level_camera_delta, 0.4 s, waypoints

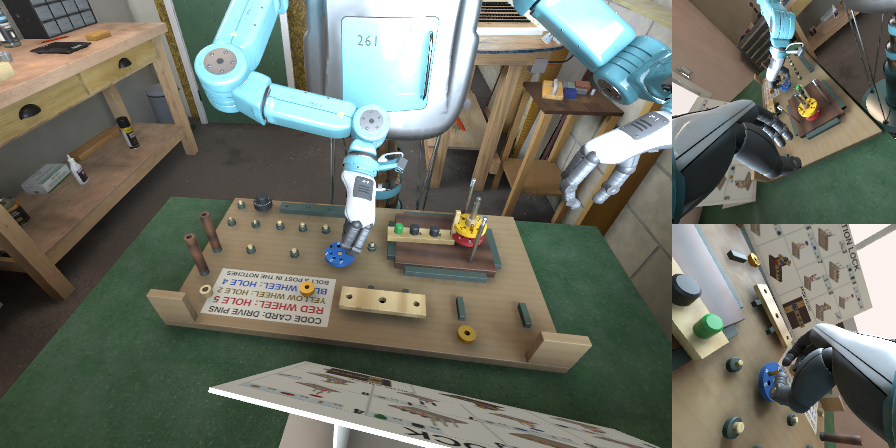R 7 452 443, -33 94 -11, 3 -10 -99, 5, tips 17 32 106, 18 62 108, 7 43 74. L 379 325 417, 1 100 0, 100 -1 7, 28, tips 15 -25 125, 24 -68 126, 6 -68 125. Base. Camera 1306, -2 66 75, 100 3 0

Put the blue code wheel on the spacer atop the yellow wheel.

R492493500507499479501t500499500i500500500m500500500 L500500500500500500499t500500500i500500500m500500500 B500500500
